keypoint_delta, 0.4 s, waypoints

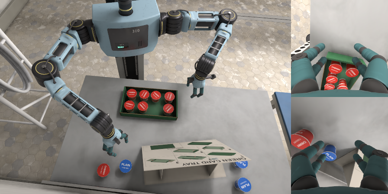R -133 847 198, 18 97 -18, 63 2 78, 67, tips 18 -42 131, 19 41 131, -19 42 131, -19 -42 131. L 280 823 510, -1 100 1, 16 1 -99, 63, tips 19 40 131, 19 -40 131, -19 -40 131, -19 39 131. Base. Camera 1799, 0 87 49, 100 -1 0

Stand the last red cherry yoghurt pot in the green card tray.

R426505400491495489523491470t500500500i500500500r500500500 L500500500501500495499500504t500500500i500500500m500500500r500500500 B500500500
